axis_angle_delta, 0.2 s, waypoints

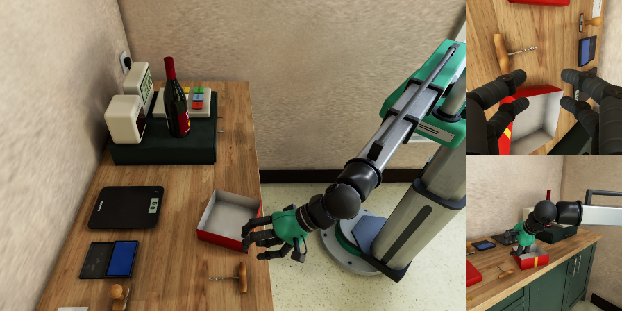R 131 978 152, 49 50 -71, 54 47 70, 38, tips 18 -27 147, 18 27 147, -18 27 147, -18 -27 147. Camera -72 1272 811, 49 -52 -70, -72 -69 1

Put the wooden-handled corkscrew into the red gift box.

position: -1.8 0.9 0.0; rotation: -0.51 -0.50 0.70 3.0; gripper: 3.8; index: 0.0 0.0 0.0; middle: 0.0 0.0 0.0; ring: 0.0 0.0 0.0
